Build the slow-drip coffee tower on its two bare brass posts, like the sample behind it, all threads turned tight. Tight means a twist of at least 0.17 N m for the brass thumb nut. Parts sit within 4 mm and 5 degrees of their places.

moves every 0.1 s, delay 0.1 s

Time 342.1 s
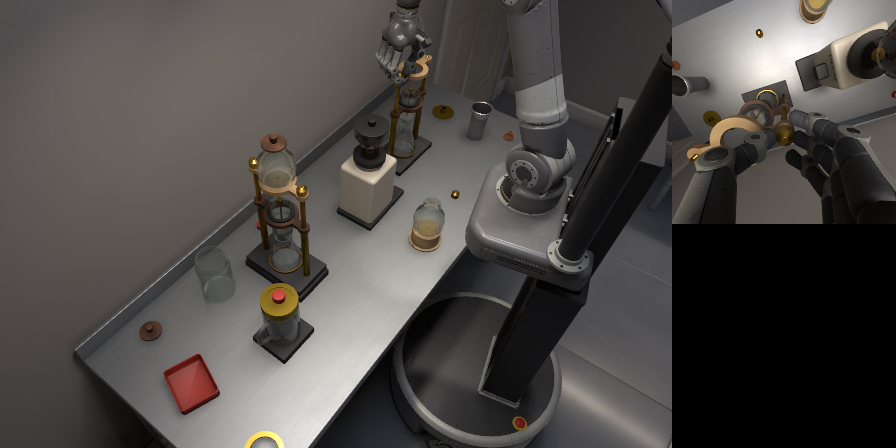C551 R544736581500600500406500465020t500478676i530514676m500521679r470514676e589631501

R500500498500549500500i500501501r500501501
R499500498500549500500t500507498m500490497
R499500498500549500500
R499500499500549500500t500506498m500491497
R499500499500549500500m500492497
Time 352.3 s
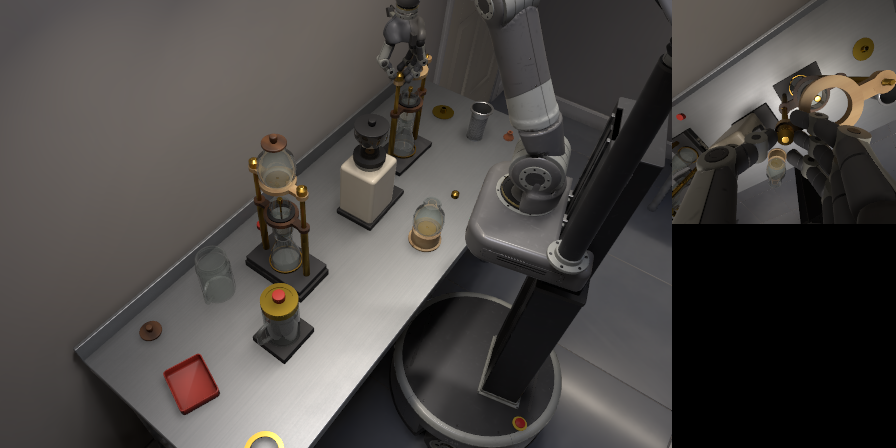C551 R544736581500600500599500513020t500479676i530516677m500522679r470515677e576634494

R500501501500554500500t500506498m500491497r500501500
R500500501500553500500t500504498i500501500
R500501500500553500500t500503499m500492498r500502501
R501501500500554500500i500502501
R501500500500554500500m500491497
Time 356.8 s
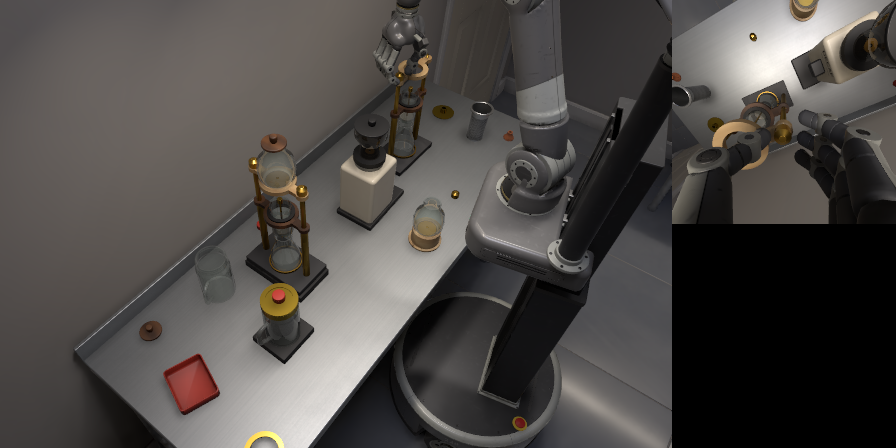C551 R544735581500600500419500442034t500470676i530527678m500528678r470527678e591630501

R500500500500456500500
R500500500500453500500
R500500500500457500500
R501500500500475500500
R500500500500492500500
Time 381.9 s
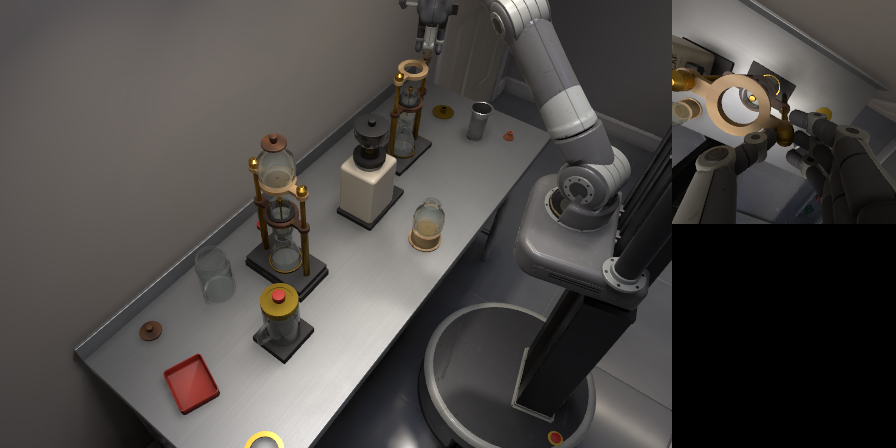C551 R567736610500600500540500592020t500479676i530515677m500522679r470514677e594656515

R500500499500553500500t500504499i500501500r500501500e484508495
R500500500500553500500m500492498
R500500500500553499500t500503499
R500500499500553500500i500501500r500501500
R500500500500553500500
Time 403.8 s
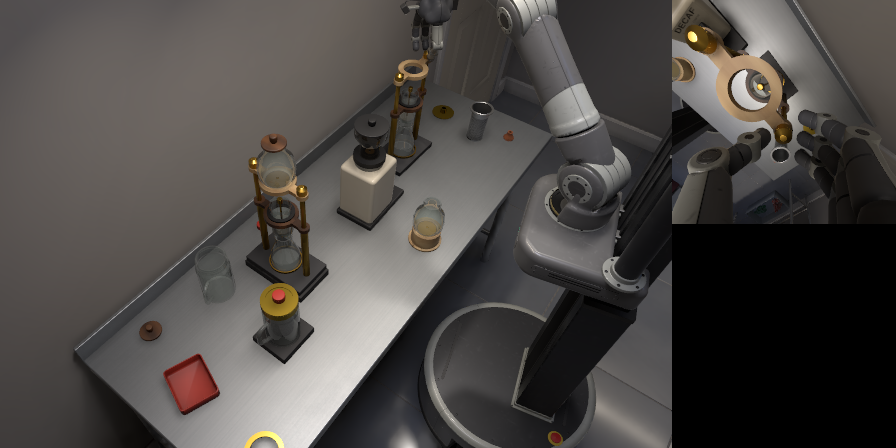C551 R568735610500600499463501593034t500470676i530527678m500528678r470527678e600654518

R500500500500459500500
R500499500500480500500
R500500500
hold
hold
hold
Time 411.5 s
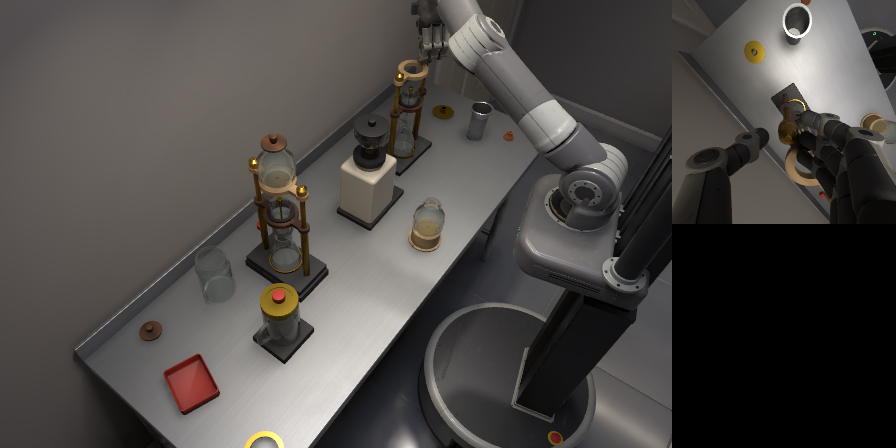C551 R567736611501600500525500403040t500468676i530530678m500531679r470530678e576672513

R501481499t500483500i500517500m500516499r500517500
R500478493m500515500
R499481485500499500500m500510500
R498490468499495500500
R498499452499490500500
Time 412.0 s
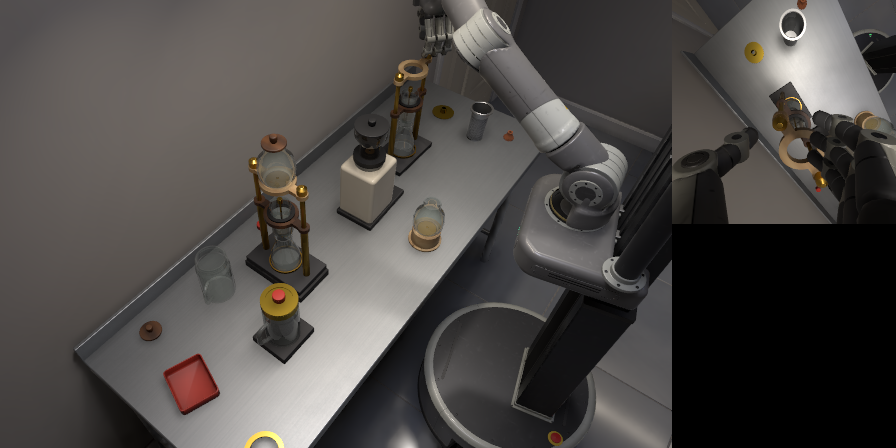C551 R567727604500600500529500404071t500452676i530546678m500546678r470546678e576665506

R499506444500484500500
R499511442500478499500
R499516443499476499500
R499517444499475499500
R499519445499474498500
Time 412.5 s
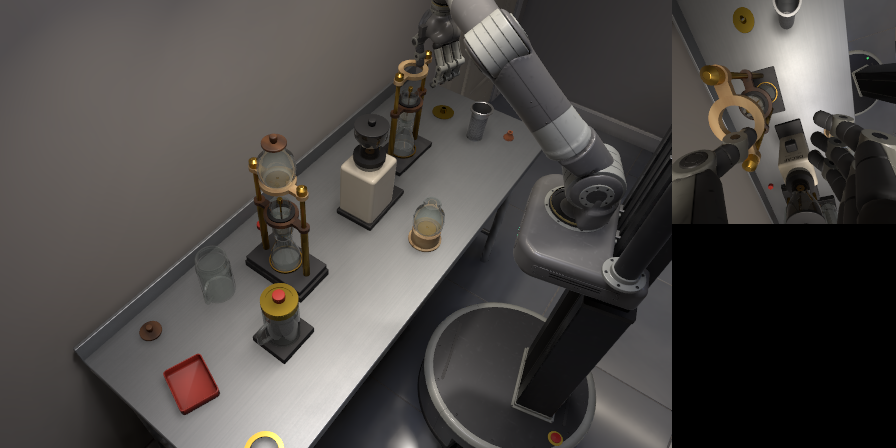C551 R566734573500600500564500423072t500451676i530547678m500547678r470547678e577649476

R499521445499475498500
R499523447499475499500
R500524448499475499500
R500525448499475499500
R500526448499475499500
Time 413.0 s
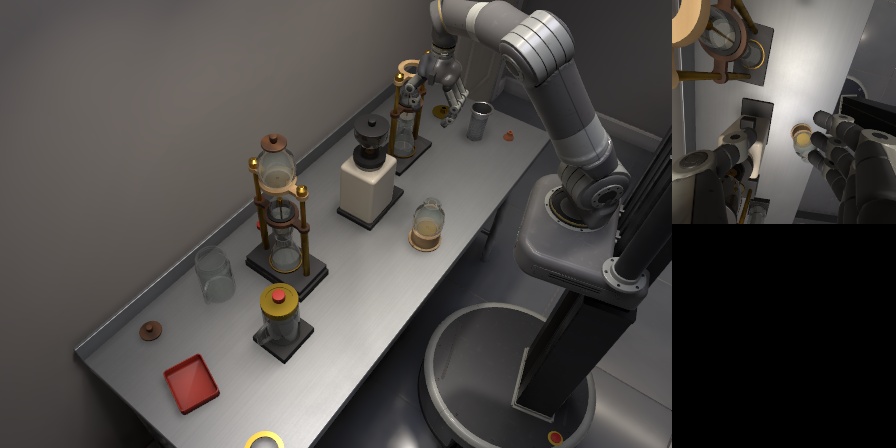C551 R566747543501600500593499463073t500451676i530547678m500547678r470547678e589638455

R500527449499475499500
R500528450499476499500
R501529450499477499500
R501531451500479499500
R501533454500485499500
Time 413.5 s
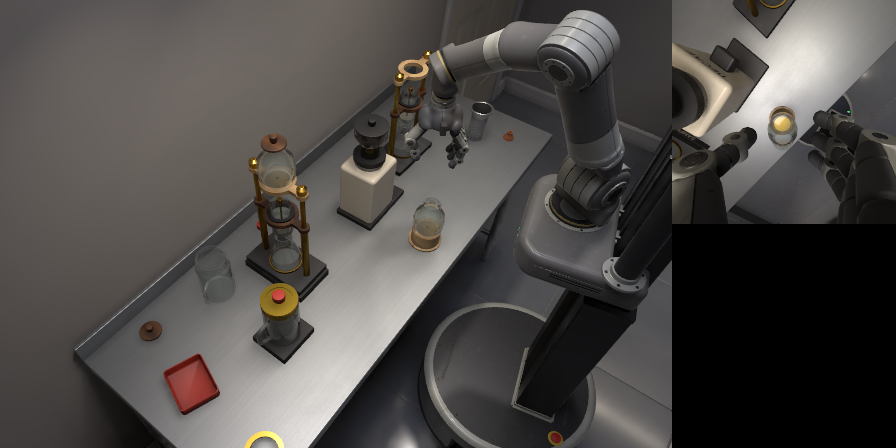C551 R566764515503600501600497508073t500451676i530547678m500547678r470547678e600633445

R500532459499491500500
R500527472499496500500
R501520484500499500500
R501513493
R500507498
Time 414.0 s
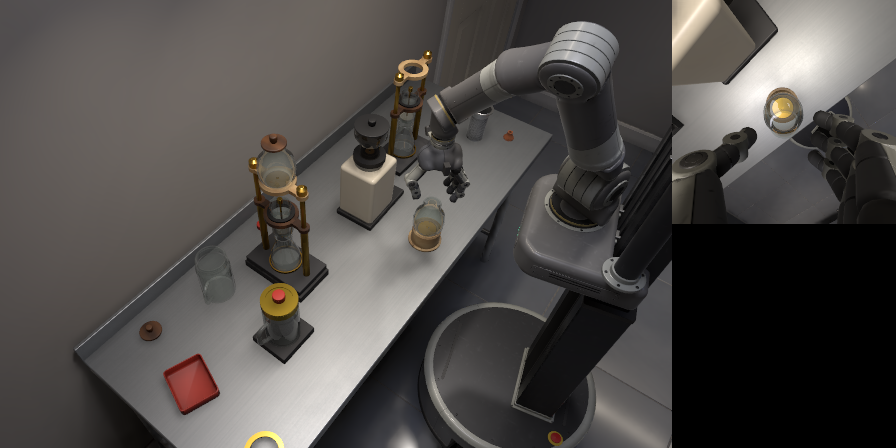C551 R566777501504600501598496517073t500451676i530547678m500547678r470547678e597636441

hold
hold
R500500500
hold
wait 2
R501508501t500508500i500492500m500492500r500492500
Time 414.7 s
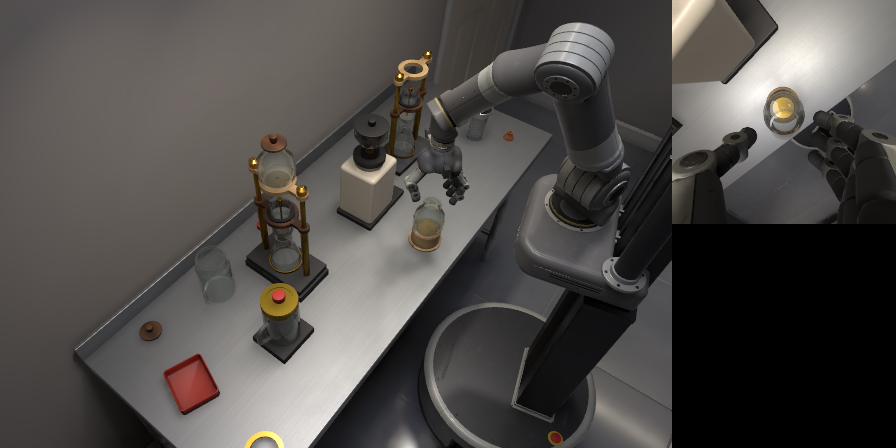C551 R566778501503600501599497517073t500451676i530547678m500547678r470547678e596636442

R501516502499500500500t500512500i500488500m500488500r500488500
R500522502t500512500i500488500m500488500r500488500
R500523501t500512500i500488500m500488500r500488500
R501518500t500504500i500498500m500498500r500498500
R500511500t500503499i500500499m500499500r500500499
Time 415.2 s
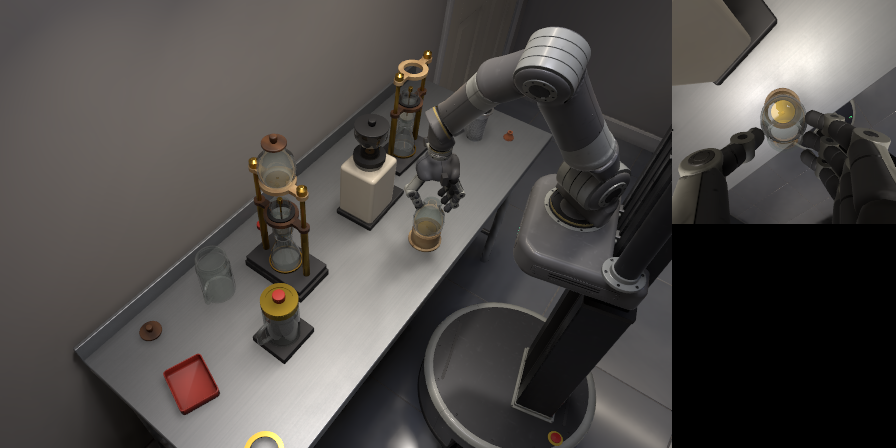C551 R566788501504600500599496517048t500464676i530533678m500535678r470533678e587641445

R500506500500499500500t500504499i500501500m500498499r500501500
Rt500507499i500497500m500494499r500496500
Rt500507499i500496500m500493499r500496500
Rt500507499m500492499
Rt500508498i500496499m500491498r500497499
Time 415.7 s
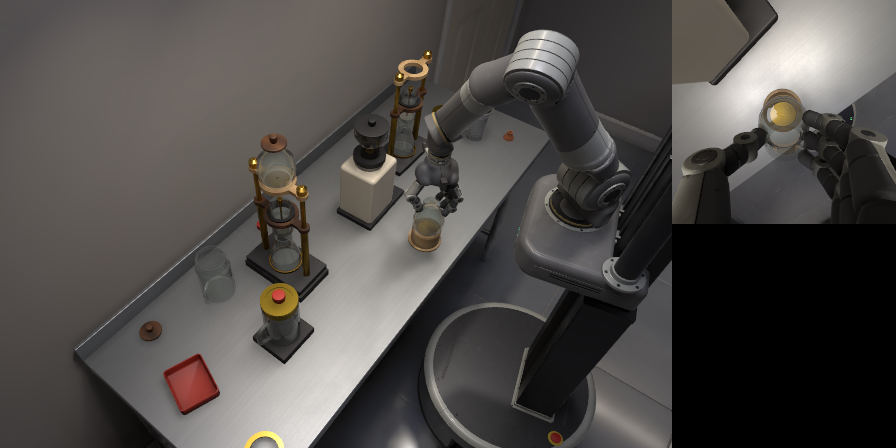C551 R566790501504600500598496518047t500466676i530531678m500536678r470530678e586642446

Rt500509498m500490498r500497499
Rt500510497i500497499m500489498r500497499
Ri500497500r500497500
R500498500t500511497m500488498
R500490500t500512497i500498500m500487498r500498500
R500479500
R500464501t500513497i500497500m500484497r500497500
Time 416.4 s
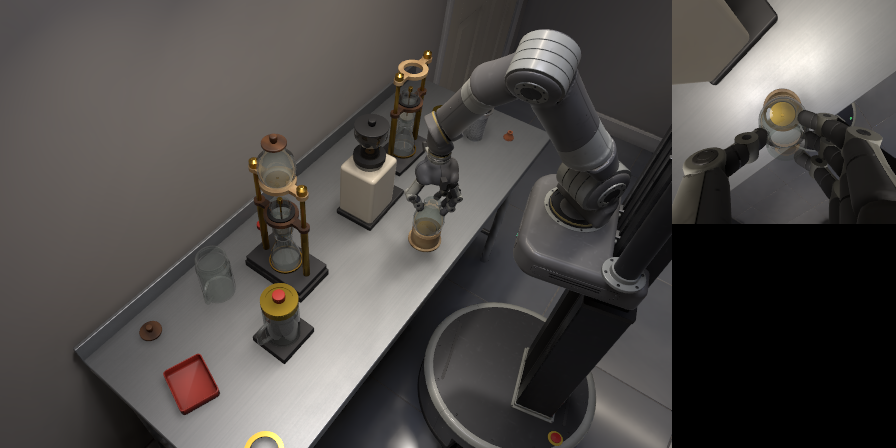C551 R566787501504600500598496518046t500468675i530526677m500537679r470526677e590639445

R499450504500499500500
R498445515500495500500i500497499m500482496r500497499
R497446526500490500500t500513497m500480495r500497499
R495449535500484499500
R495453540500479499500
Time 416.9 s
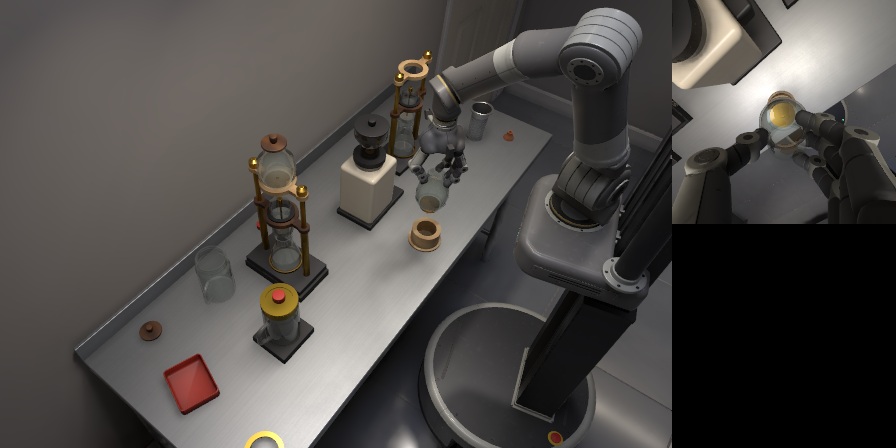C551 R565760509502600501596498528045t500469675i530522676m500537679r470524677e610629447

R495456542500477499500
R495457542500476499500
R496457541501476500500
R496457541501476500500
R497457541500476500500
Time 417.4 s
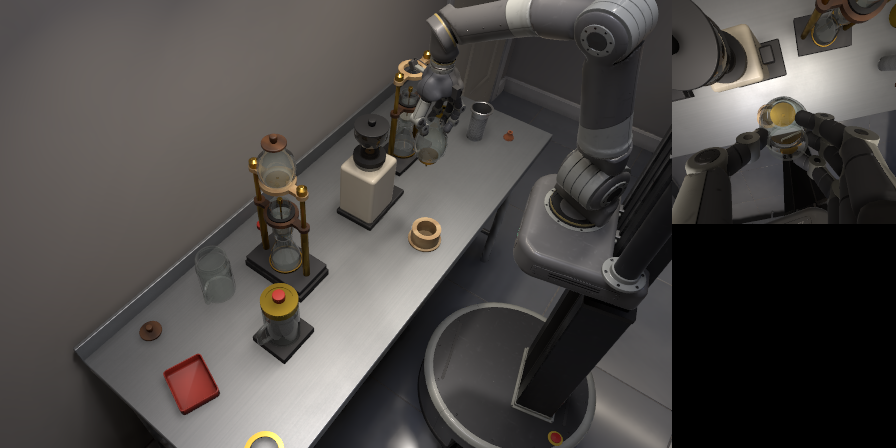C551 R563735532502600502574497568045t500469676i530522676m500537679r470524677e615627459

R496458541500476500500
R495459543500476500500
R496461544500476500500
R495465545500476500500
R495469546501477500500
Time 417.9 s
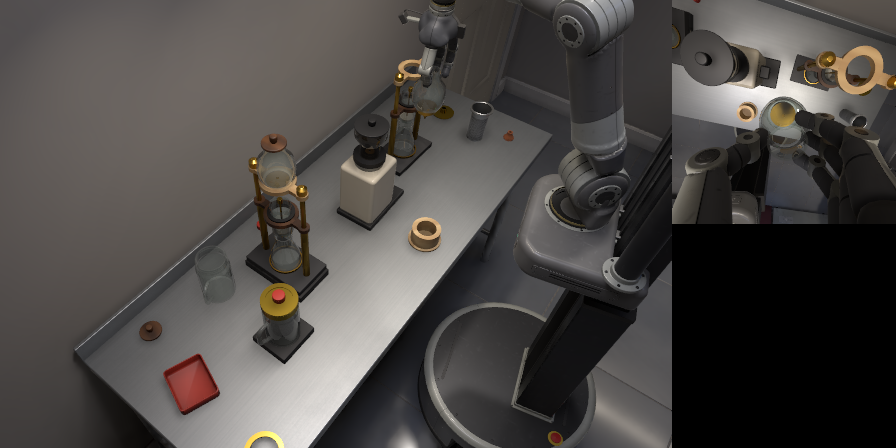C551 R560712556501600503535497594045t500469676i530522676m500537679r470524677e605631470

R495472548501479500500e471518532
R494475550500480500500
R492481552500484500500
R493487553501489501500
R495496542501494501500
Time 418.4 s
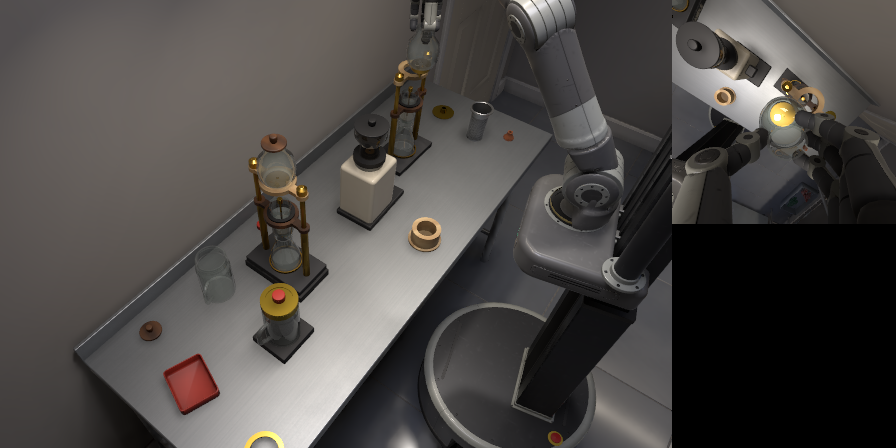C551 R557699584501600503500497600045t500469676i530522676m500537679r470524677e592644494

R496506527
R497508513
R499506504
R500502500
R500500500
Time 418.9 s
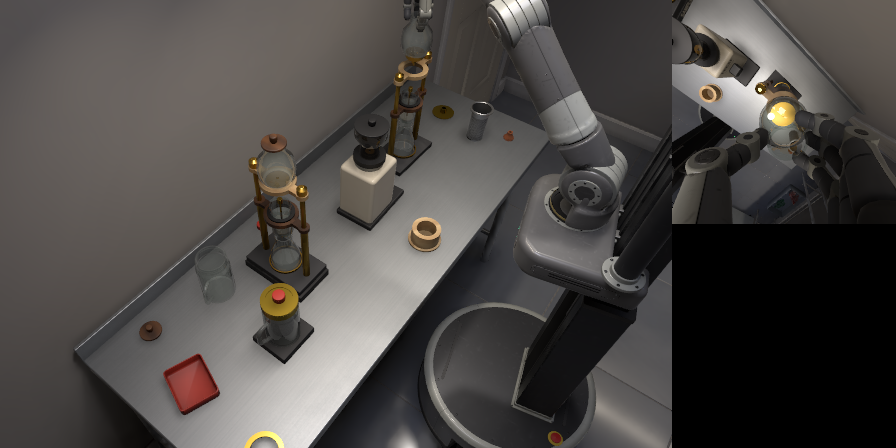C551 R555702595500600503496497600045t500469676i530522676m500537679r470524677e590649501

hold
hold
hold
hold
R500499499
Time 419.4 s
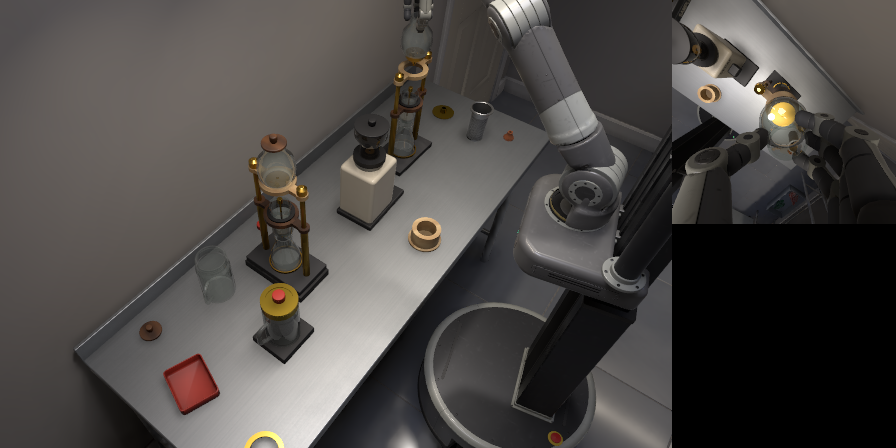C551 R555702595500600504497496600045t500469676i530522676m500537679r470524677e590649501

hold
hold
R501501499501499501500
R502504499
R502507499500500501500
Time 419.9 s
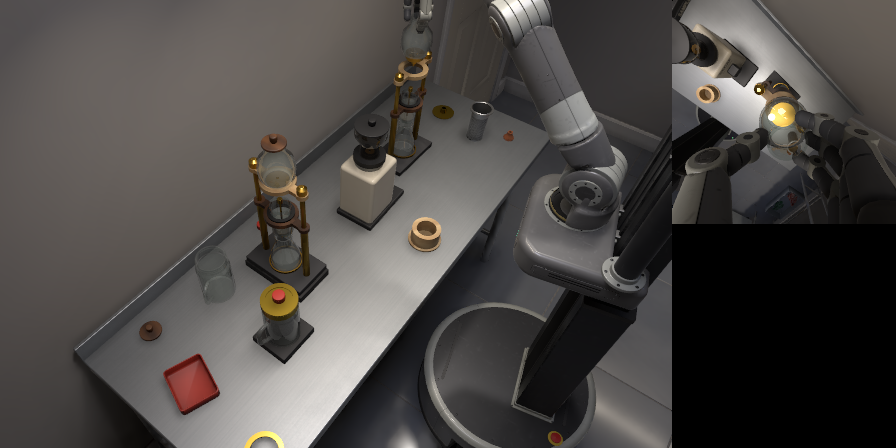C551 R556703595499600504496496600045t500469676i530522676m500537679r470524677e590648500

R501512500
R500517500m500480495r500499500
R500520499
R500518499
R500515500
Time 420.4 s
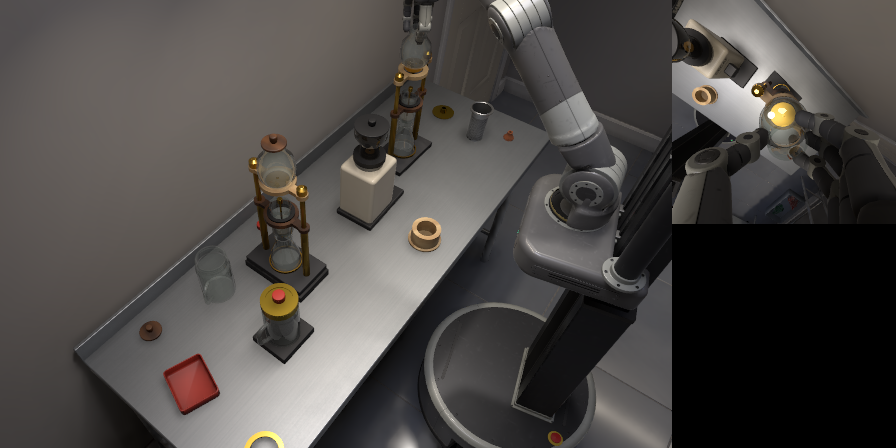C551 R556713595499600504496496600045t500469676i530522676m500537679r470524677e589648499

R500510500
R500505500
R500502499
R500501500
hold
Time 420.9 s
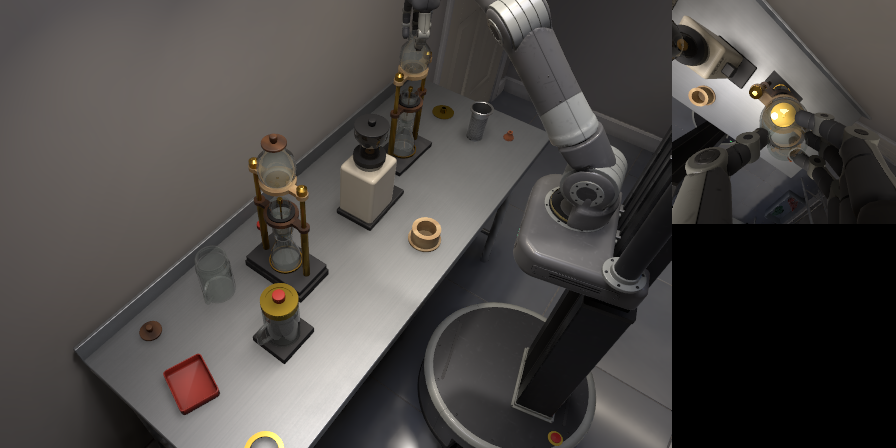C551 R556716595498600504496496600045t500469676i530522676m500537679r470524677e589648498

hold
R500499500
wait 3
R500500500t500511497m500483496
R501502500t500504499m500493499
Rt500499500m500501500r500501500
R500500501t500498500i500502500m500502500r500502500
R500493501t500497500i500504500m500503500r500504500
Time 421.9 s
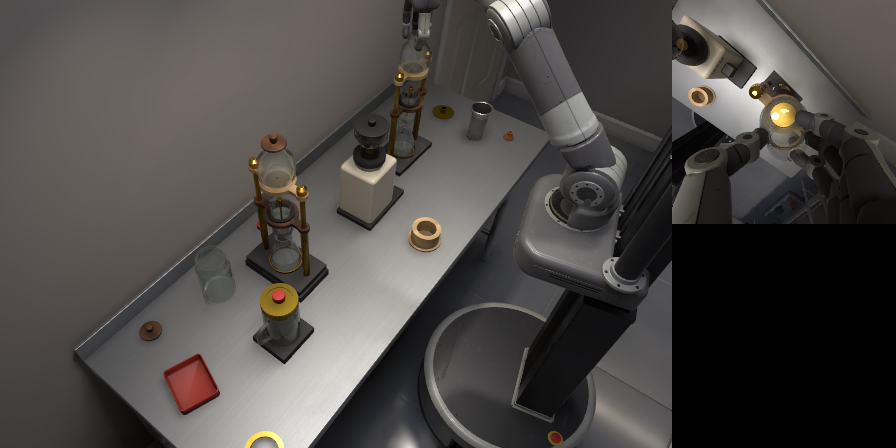C551 R556716595498600504496496600048t500467676i530522676m500538679r470524677e589648498

R500483500t500496500i500505500m500504500r500505500
R499470496500499500500t500490500i500515502m500509500r500514501
R498463490500496500500t500486500i500519502m500510499r500518501
R494463478500490500500t500489500m500506499
R490468466499484500500i500510500m500500499
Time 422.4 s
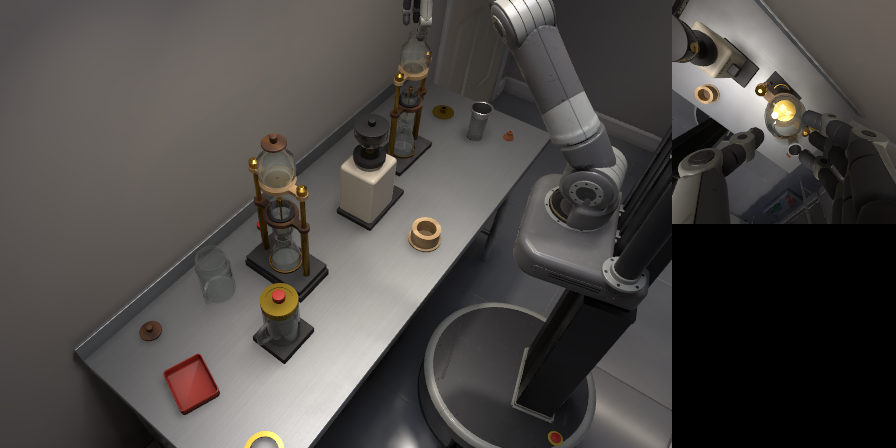C551 R555702592498600505491495599068t500456676i530539678m500548679r470539678e592644496

R487475457499479499500i500504500r500504500
R486482453499475499500i500502500
R486486452499474499500
R486488451499474499500m500499500
R486489450498474498500
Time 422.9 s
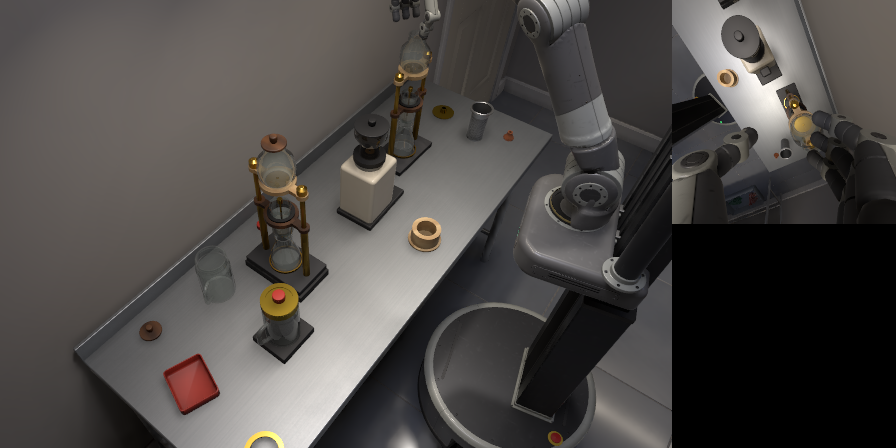C551 R548690567497600503449496586071t500452676i530545678m500547678r470545678e602633480

R486490451498474498500
R485490451499474499500
R485490451499475499500
R486490450499476499500
R486493450499479499500
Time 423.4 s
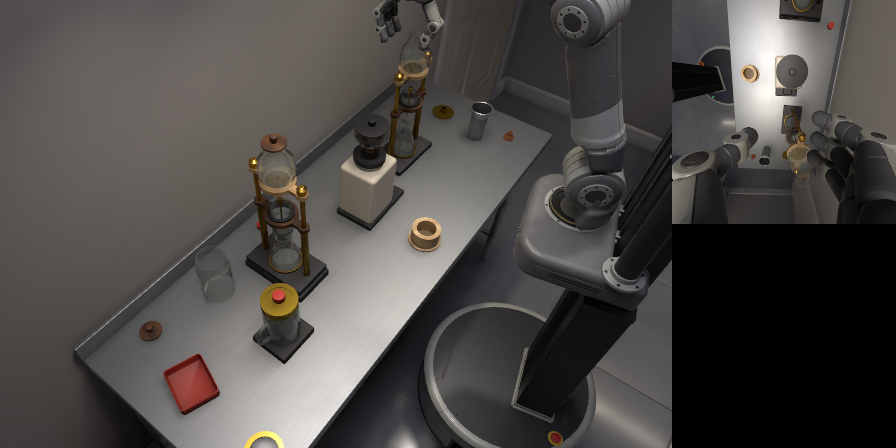C551 R540685539499600501414498551071t500452676i530545678m500546678r470545678e613628470

R487497455499486499500
R489502462499492499500
R493506477
R497508491
R499506498
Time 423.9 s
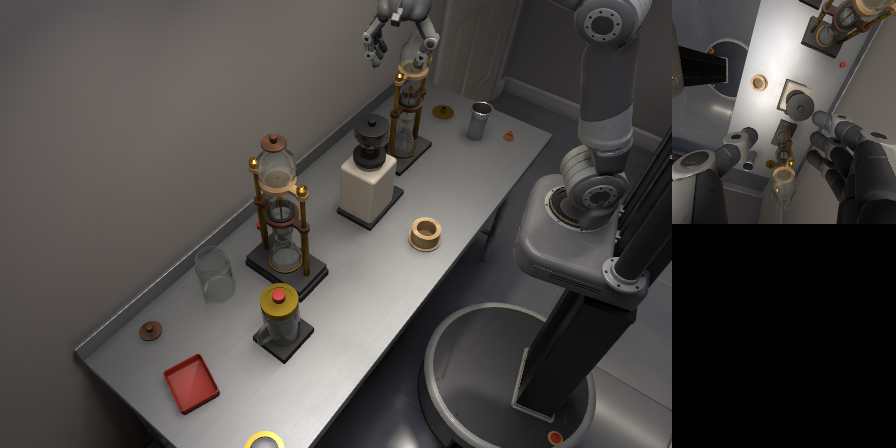C551 R534685520500600501406500533071t500452676i530545678m500546678r470545678e617626467

hold
hold
hold
hold
B500500504
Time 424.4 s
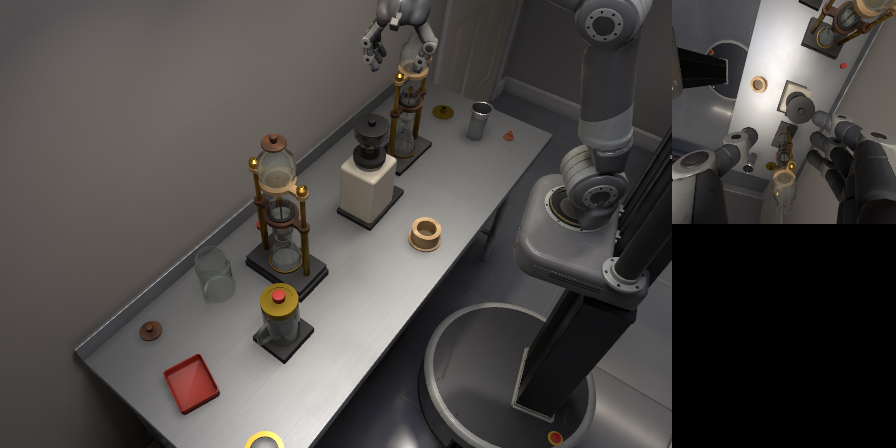C551 R534686519500600500406500533071t500452676i530545678m500546678r470545678e617626467

B500500511
B500500519
B500500526
R500500499 B500500533
B500500541
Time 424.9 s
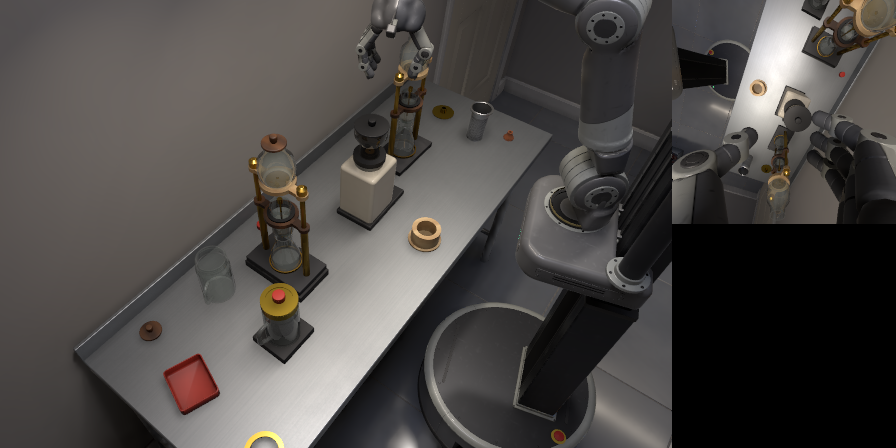C551 R529686509500600500403500526071t500452676i530545678m500546678r470545678e616626463

R500499499 B500500547
B500500552
R500500499 B500500558
B500500564
B500500568
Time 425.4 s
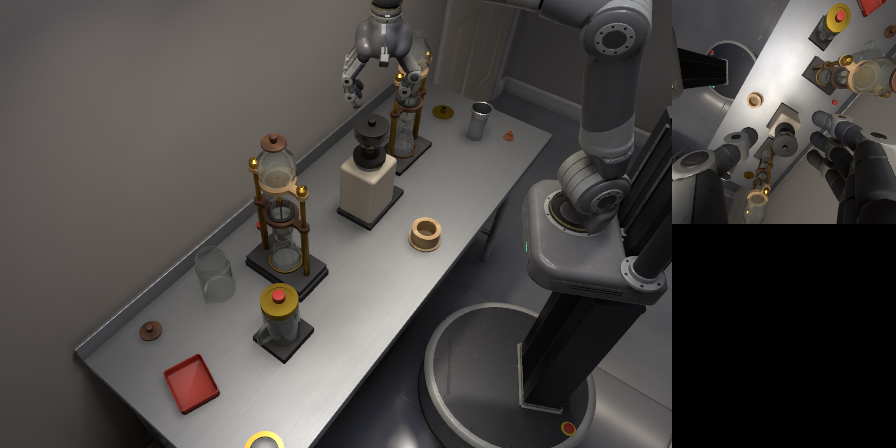C551 R520686481500600500400500505071t500452676i530545678m500546678r470545678e615626455

B500500571
B500500575
B500500578
B500500579
B500500581
